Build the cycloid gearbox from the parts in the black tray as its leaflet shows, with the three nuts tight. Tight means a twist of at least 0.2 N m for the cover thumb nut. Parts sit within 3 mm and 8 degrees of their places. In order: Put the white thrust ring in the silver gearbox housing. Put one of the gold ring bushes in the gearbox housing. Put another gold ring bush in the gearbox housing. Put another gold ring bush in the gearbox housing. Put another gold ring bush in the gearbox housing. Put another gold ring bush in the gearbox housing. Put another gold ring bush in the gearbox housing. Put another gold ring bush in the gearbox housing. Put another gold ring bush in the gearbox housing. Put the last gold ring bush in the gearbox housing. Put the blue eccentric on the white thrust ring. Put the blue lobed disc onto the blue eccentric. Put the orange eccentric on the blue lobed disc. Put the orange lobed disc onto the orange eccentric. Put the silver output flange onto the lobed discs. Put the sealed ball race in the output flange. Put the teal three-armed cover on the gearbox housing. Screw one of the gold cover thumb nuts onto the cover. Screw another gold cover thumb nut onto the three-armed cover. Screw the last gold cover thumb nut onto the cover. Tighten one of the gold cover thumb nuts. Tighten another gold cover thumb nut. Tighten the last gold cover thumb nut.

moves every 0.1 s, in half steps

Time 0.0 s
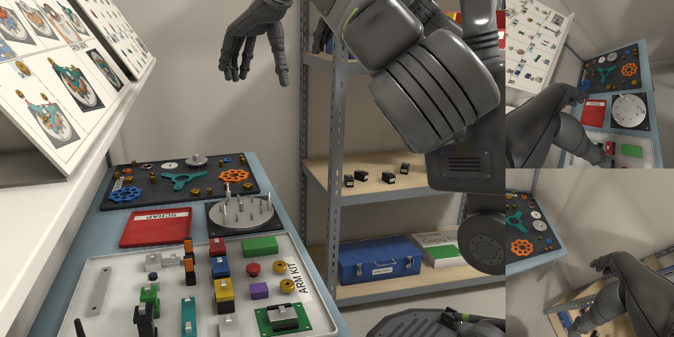C522 R552523511500600500435500576096t515488623i521606624m504606625r487607622l472604602e620504545 L502525423500600500565500424096t515512623i521394624m504394625r487393622l472396602e544519344

R503498500 L503498500
B500500502
B500501508
B501502516
B501503525
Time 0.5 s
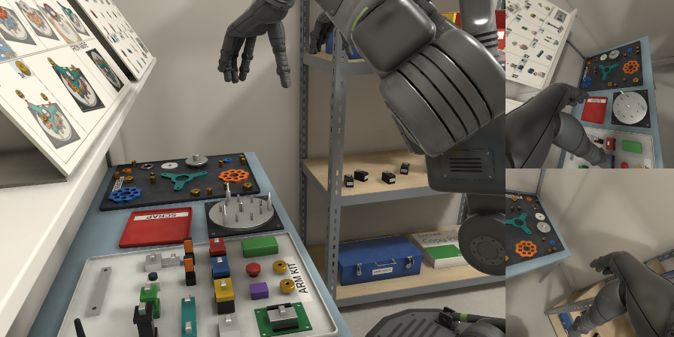C522 R549523508500600500433500574096t515488623i521606624m504606625r487607622l472604602e617504544 L502525418500600500568500426096t515512623i521394624m504394625r487393622l472396602e545519342

B501503533
B501504540
B502505546
B502506553
B502507560
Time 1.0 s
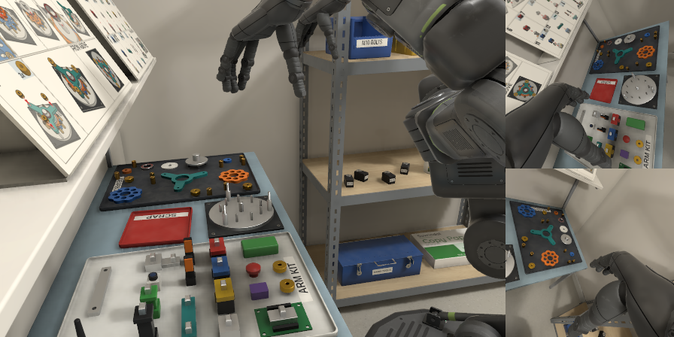C522 R535523491500600500421500561096t515488623i521606624m504606625r487607622l472604602e598504539 L504525395500600500579500439096t515512623i521394624m504394625r487393622l472396602e559519328

B502507565
B502508569
B502508574
B502508576
B502509579
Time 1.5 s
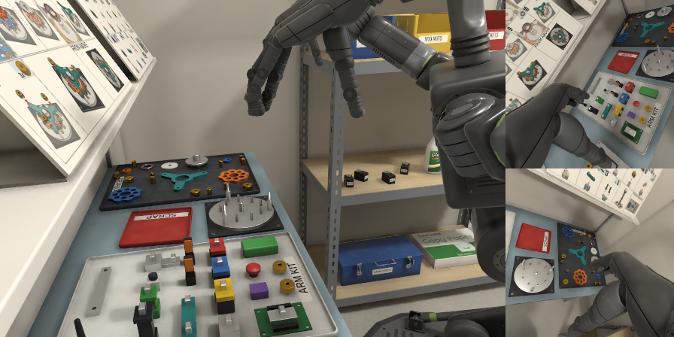C522 R520523460500600500407500537096t515488623i521606624m504606625r487607622l472604602e567504524 L517525359500600500593500464096t515512623i521394624m504394625r487393622l472396602e587519311

B502509581
B502509581
B502509582
L503496503 B502509580
B503509579
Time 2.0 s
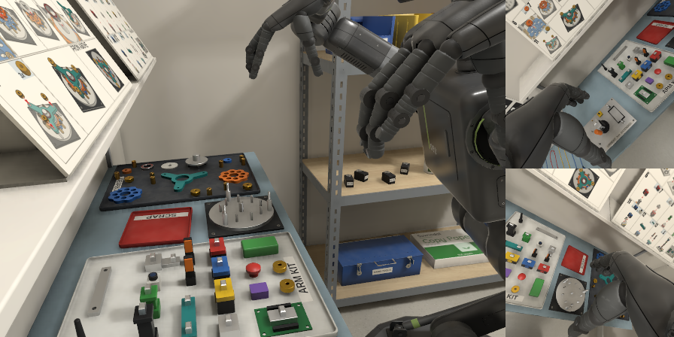C522 R513523422500600500400500506096t515488623i521606624m504606625r487607622l472604602e539504497 L542525325500600500600500494096t515512623i521394624m504394625r487393622l472396602e623519300

B503508575
B502508573
B502508569
B502507563
B501506559
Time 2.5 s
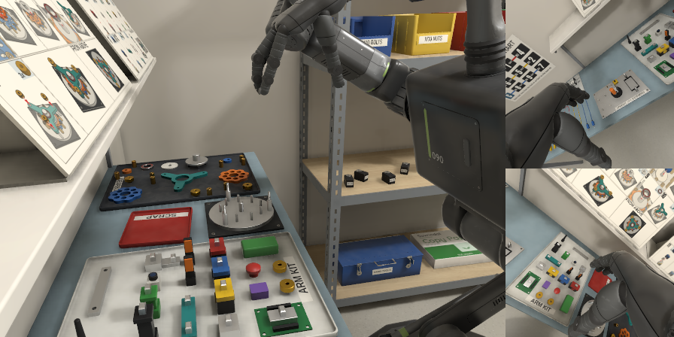C522 R517523389500600500402500480096t515488623i521606624m504606625r487607622l472604602e521504468 L570525303500600500598500520096t515512623i521394624m504394625r487393622l472396602e656519301

B501506553
B502505547
B502504539
B501503531
B500503524
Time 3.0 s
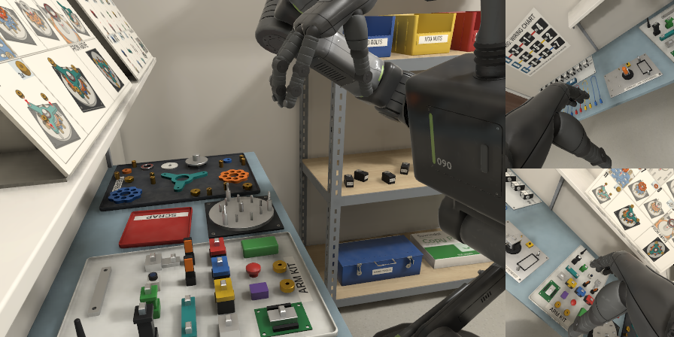C522 R523523371500600500406500465096t515488623i521606624m504606625r487607622l472604602e515504448 L589525294500600500594500535096t515512623i521394624m504394625r487393622l472396602e676519306

B500502516
B500501507
hold
hold
R500500503 L500498503
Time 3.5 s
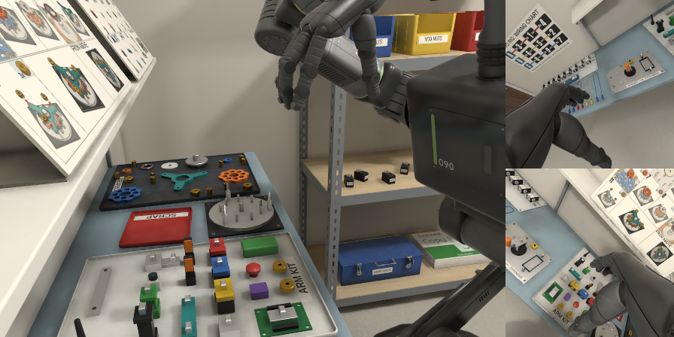C522 R524523369500600500407500463096t515488623i521606624m504606625r487607622l472604602e514504444 L591525293500600500593500537096t515512623i521394624m504394625r487393622l472396602e679519307

L501500501
R501500501e500494500 Le504496499
Re503488503 Le508490497
R500498503e503484506 L500498503e511484497
R500502503e502486507 Le511482497
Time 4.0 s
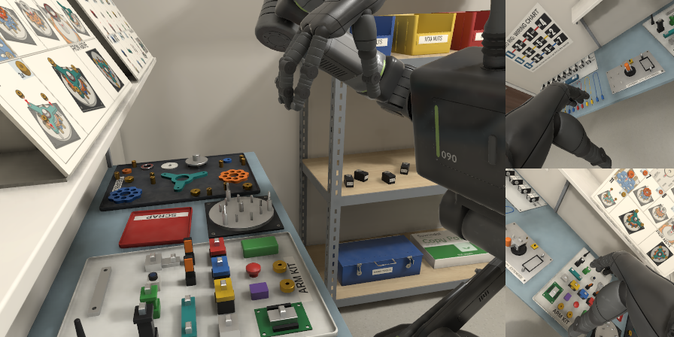C522 R524523369500600500407500463096t515488623i521606624m504606625r487607622l472604602e515502445 L592525293500600500593500537096t515512623i521394624m504394625r487393622l472396602e681517307

Re502482507 Le514478497
Re503478508 Le516474498
R500500503e504476510 Le517472500
Re504476510 Le517470500
Re504474510 Le518466501
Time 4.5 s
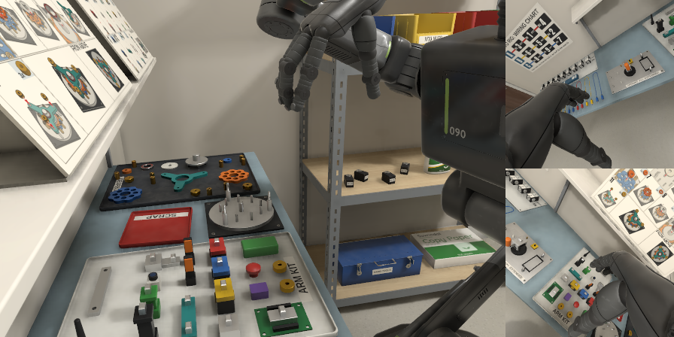C522 R524523369500600500407500463096t515488623i521606624m504606625r487607622l472604602e515496448 L592525293500600500593500537096t515512623i521394624m504394625r487393622l472396602e684510306

Re506474508 Le518462504
R500500503e504476507 Le516462504
Re506476506 L500498503e516462504
Re506474506 Le516462504
R500498503e506474506 Le514462503
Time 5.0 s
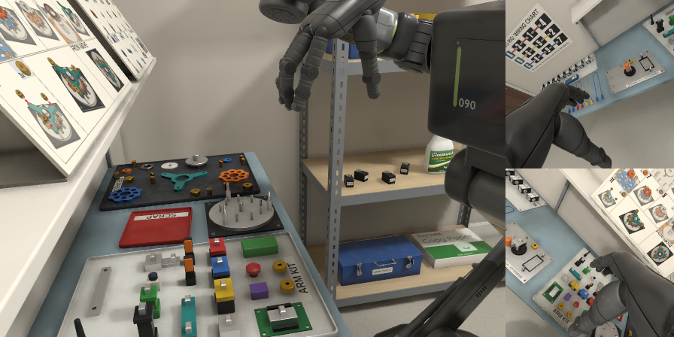C522 R525523369500600500407500463096t515488623i521606624m504606625r487607622l472604602e517490450 L592525293500600500593500537096t515512623i521394624m504394625r487393622l472396602e688500307

Re504478504 Le511464503
Re504480501 L500496503e510468504
R499498501e504484501 Le509476503
Re503488500 Le506482503
Re503490500 L499496501e504486501
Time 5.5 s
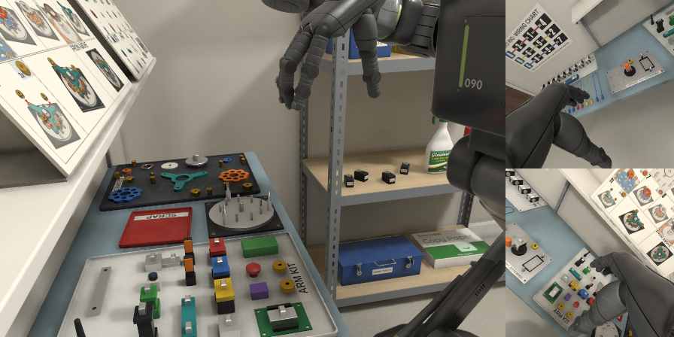C522 R525523369500600500407500463096t515488623i521606624m504606625r487607622l472604602e517485451 L592525293500600500593500537096t515512623i521394624m504394625r487393622l472396602e691493307

hold
hold
hold
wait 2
R501498501
R506502500499500496500
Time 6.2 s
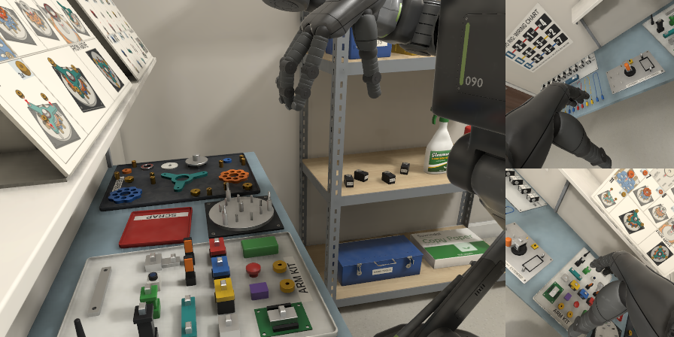C522 R525523369500600500407500463096t515488623i521606624m504606625r487607622l472604602e517485451 L592525293500600500593500537096t515512623i521394624m504394625r487393622l472396602e691492307

R513508498497498489500
R523516494494496480500
R532522490494494472500
R544526487492494465500e493526499
R555526486489494456500e492532503
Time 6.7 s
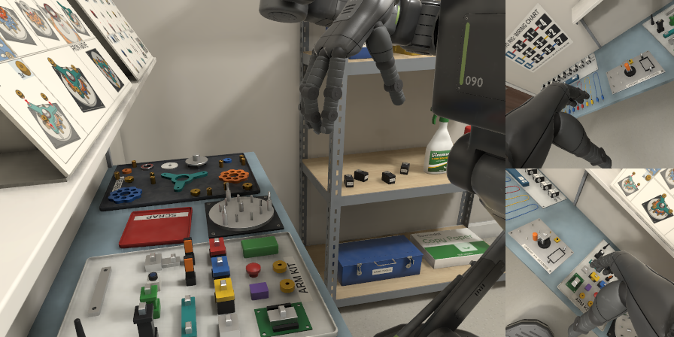C522 R534528366523597495411519459096t515488623i521606624m504606625r487607622l472604602e516490451 L592525293500600500593500537096t515512623i521394624m504394625r487393622l472396602e691492307

R565524485486494448500e489544506
R575520483484496439500e489556503
R582508482482498432500e489566506
R586492483480498425500e492566509
R586478483479502415500e493574513
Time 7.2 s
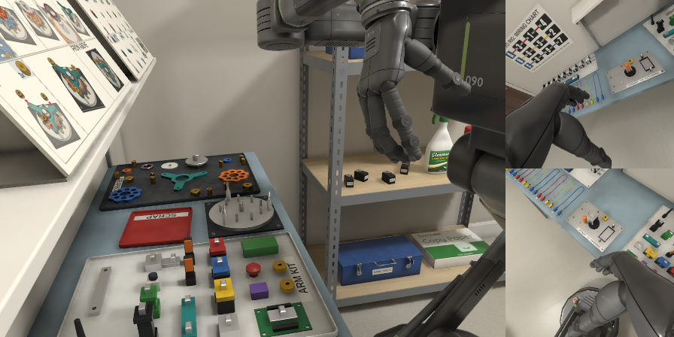C522 R556530360572568484435558451096t515488623i521606624m504606625r487607622l472604602e513504453 L592525293500600500593500537096t515512623i521394624m504394625r487393622l472396602e691492307

R580458483480506408500e496580513
R566438486482508401500e500588514
R544418489481512396500e506592517
R517404491481518387500e512598522
R483396495484522381500e517600525
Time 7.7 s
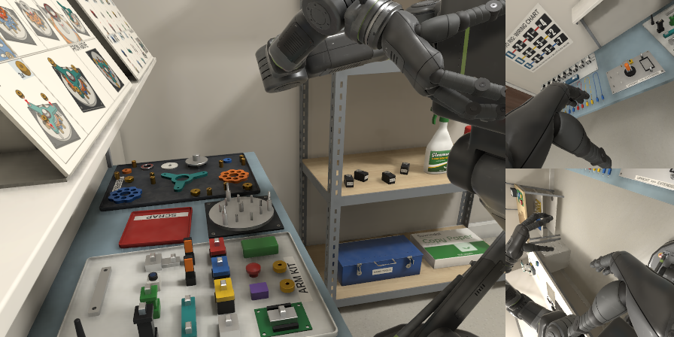C522 R569508356594484469495582442096t515488623i521606624m504606625r487607622l472604602e514525457 L592525293500600500593500537096t515512623i521394624m504394625r487393622l472396602e691492307

R445398499488524377500e524602526
R405406503491526374500e532602528
R371428503492526373500e541600526
R342460505495528370500e548600525
R322502508501530370500e556598523
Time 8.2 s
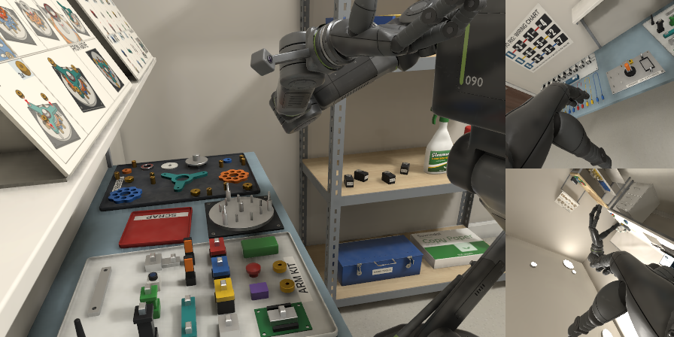C522 R538488356520412457556546431096t515488623i521606624m504606625r487607622l472604602e522550464 L592525293500600500593500537096t515512623i521394624m504394625r487393622l472396602e691492307

R312552513505530371500e563594525
R309600518511530371500e570590526
R321652524518528370500e575586526
R345692533522524368500e577576530
R376710547525518368500e573562537
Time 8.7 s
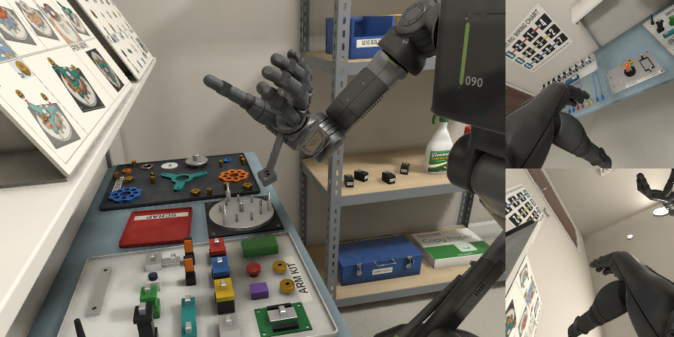C522 R490523362423455454556487418096t515488623i521606624m504606625r487607622l472604602e539571471 L592525293500600500593500537096t515512623i521394624m504394625r487393622l472396602e691492307

R410692564522512374500e556540543
R436654580515514384500e536522549
R455612593510518395500e518504551
R463584601506524402500e506494551
R475564604501528409500e501488548
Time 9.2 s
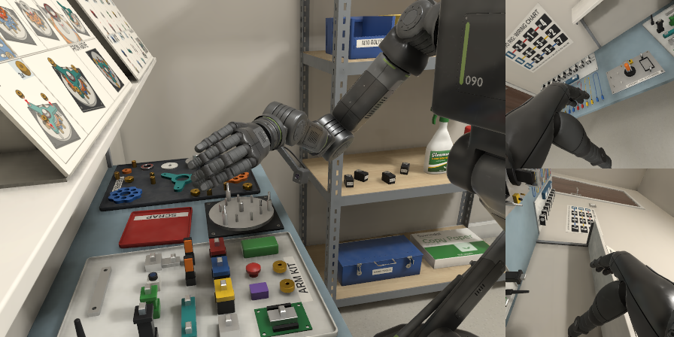C522 R476559384416542466515458410096t515488623i521606624m504606625r487607622l472604602e547575484 L592525293500600500593500537096t515512623i521394624m504394625r487393622l472396602e691492307

R486552606499534415500e501486548
R495542606497538422500e499484547
R502534605497540428500e499484544
R507528602498544434500e499482541
R513520596496544441500e499482538
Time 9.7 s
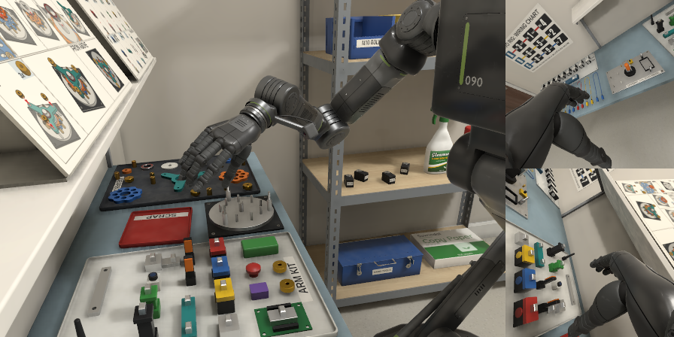C522 R478570408447584486463462415096t515488623i521606624m504606625r487607622l472604602e547571496 L592525293500600500593500537096t515512623i521394624m504394625r487393622l472396602e691492307

R516512590498546448500e499480538
R518508585498544453500e498482534
R520504577498544459500e499482530
R521504570498542465500e500484528
R519498563500538472500e500482525
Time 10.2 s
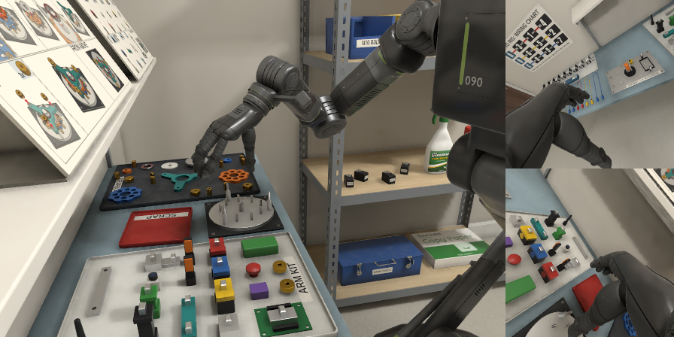C522 R484573429480598497423482439096t515488623i521606624m504606625r487607622l472604602e547567505 L592525293500600500593500537096t515512623i521394624m504394625r487393622l472396602e691492307

R518498556500534475500e499484521
R515496548501530479500e497486517
R513496541501528482500e497488514
R512494534501522487500
R509496525501518490500
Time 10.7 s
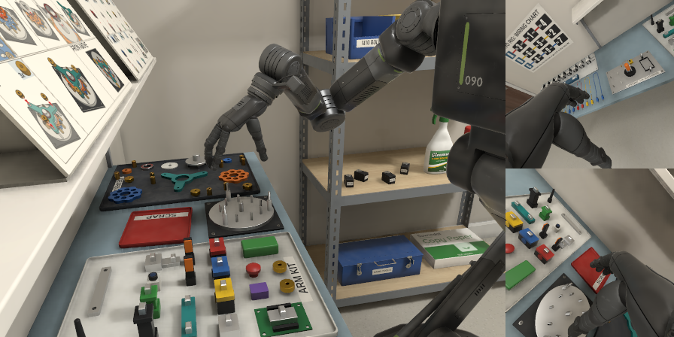C522 R490572442498600500407498462096t515488623i521606624m504606625r487607622l472604602e548564510 L592525293500600500593500537096t515512623i521394624m504394625r487393622l472396602e691492307

R506498517501512493500
R502498510
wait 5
R497500500
hold
hold
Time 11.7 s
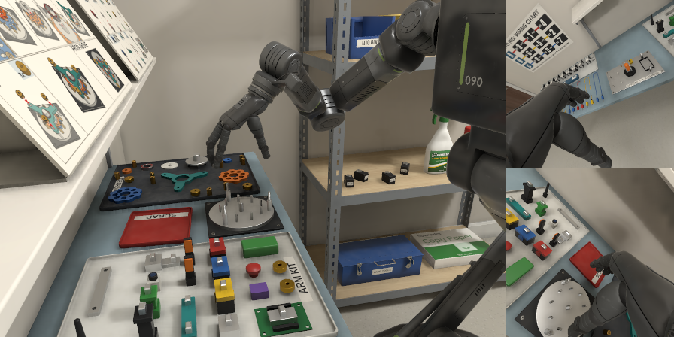C522 R490572444500600500406500466096t515488623i521606624m504606625r487607622l472604602e548563510 L592525293500600500593500537096t515512623i521394624m504394625r487393622l472396602e691492307

hold
B501496501
B505486501
B510473500
B514461500
B517451500
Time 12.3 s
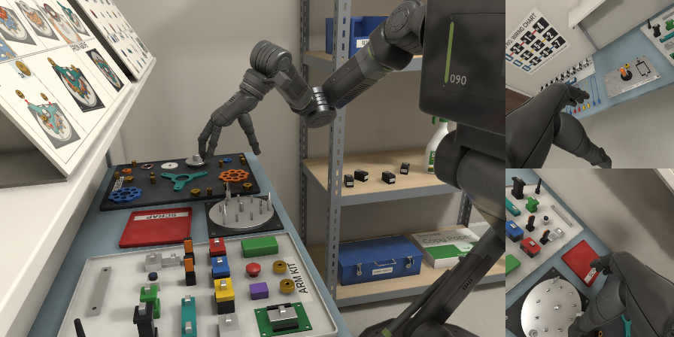C522 R483571451499600500406500466096t515488623i521606624m504606625r487607622l472604602e540563519 L585525301500600500593500537096t515512623i521394624m504394625r487393622l472396602e683492315

B518446500
B519444500
B519446501
B517451501
B514460500
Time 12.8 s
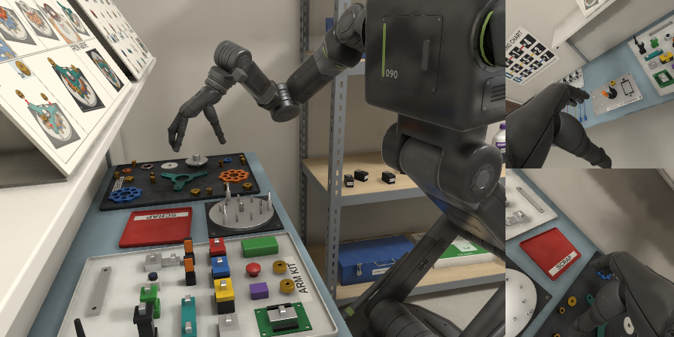C522 R462572476500600500406500466096t515488623i521606624m504606625r487607622l472604602e519563542 L564525326500600500593500537096t515512623i521394624m504394625r487393622l472396602e663492340

B510470500
B506483500
hold
hold
hold
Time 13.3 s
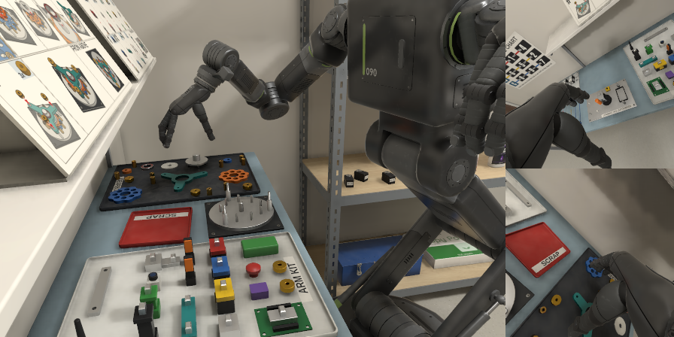C522 R456572482500600500406500466096t515488623i521606624m504606625r487607622l472604602e513563548 L558525332500600500593500537096t515512623i521394624m504394625r487393622l472396602e657492346

hold
hold
hold
hold
hold
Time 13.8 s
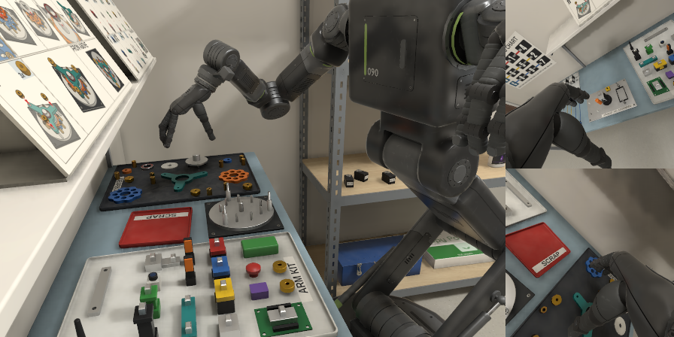C522 R456572482500600500406500466096t515488623i521606624m504606625r487607622l472604602e514563549 L558525332500600500593500537096t515512623i521394624m504394625r487393622l472396602e657492346

hold
Ri499500500m500495500r500499500
Ri497500500m500471496r500482501l500494503
Ri496500500m501447477r501452490l503467506
Ri496500500m502449460r502439461l507441489
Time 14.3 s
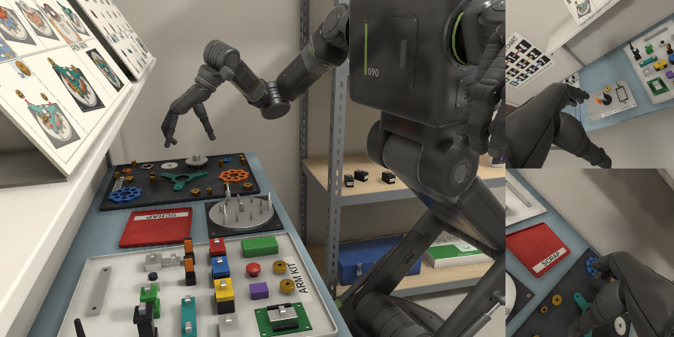C522 R456572482500600500406500466086t515488623i518606624m504572618r488582621l473592607e514563549 L558525332500600500593500537096t515512623i521394624m504394625r487393622l472396602e657492346

Ri497500500m502471457r502459450l507445460
Rm501491473r501485460l502473456
Rm500499490l501496471
Rm500500497l501501492
R497502503t500502501i500498501r501500497l501500496 L497498503
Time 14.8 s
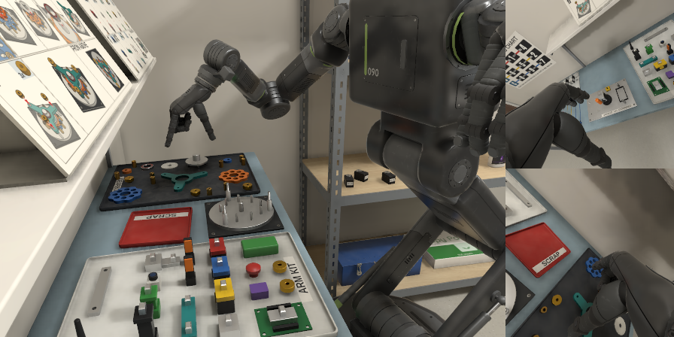C522 R456572482500600500406500466071t515488623i515604624m506544575r490540568l479539562e514563549 L558525332500600500593500537096t515512623i521394624m504394625r487393622l472396602e657492346

R488510521500496500500t500507501i500493501 L489502520500506500500
R475520546500490500500t500512501i500488501r500500499 L481506543500514500500
R464532571500484500500t500513501i500487497 L469510570500522500500
R455538587500480500500i500489491 L460514587500528500500
R449542596500480500500i500495493 L458516595500530500500
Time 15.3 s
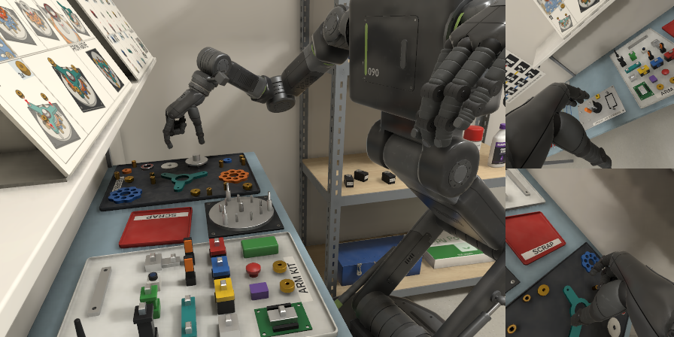C522 R450577495500600500410500456047t515503626i515586622m506544574r490540566l479539560e520560559 L553527344500600500597500524096t515512623i521394624m504394625r487393622l472396602e653494342

R448544597500480500500t500501497i500497493 L456516597500530500500
R449544598500478500500t500505493 L456516597500530500500
R449542596500478500500t500505493 L458516590501530499500
R449542596500478500500t499504493e504490510 L464512571501526499500
R452542593500480500500t500502498i500498500 L477506541501516499500
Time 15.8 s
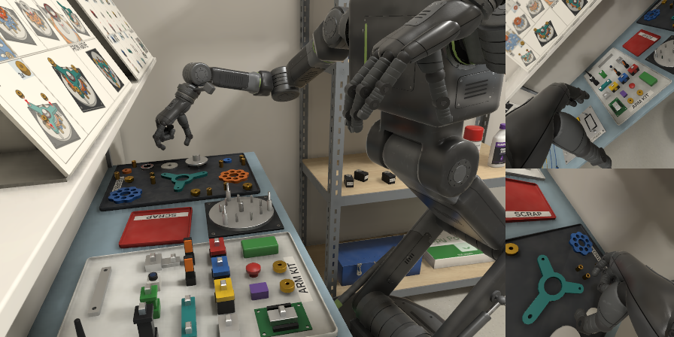C522 R437588519501600500420501440039t515509617i516583615m506544574r490540566l479539560e524554566 L543531367501600500600499499096t515512623i521394624m504394625r487393622l472396602e632505327

R468528561500486503500t500500499i499500500 L490502516
R488510527t500501498
hold
L501498499
Rt500500499
